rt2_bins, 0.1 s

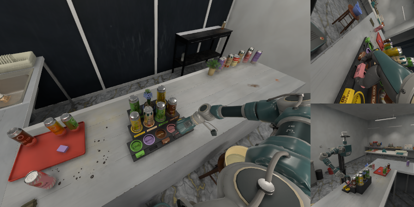R 389 -345 60, 31 8 -95, -2 100 8, 45, tips 14 15 124, 24 75 125, 6 75 125, -10 43 56, -22 42 51. Base. Head -28 46. Camera 123 -44 717, 61 -32 -72, -47 -88 0

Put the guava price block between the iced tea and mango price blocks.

0 128 129 125 131 130 126 174 128 128 128 128 128 128 128 128 128 128 128 128 128 128 128 128 128 128 128 128
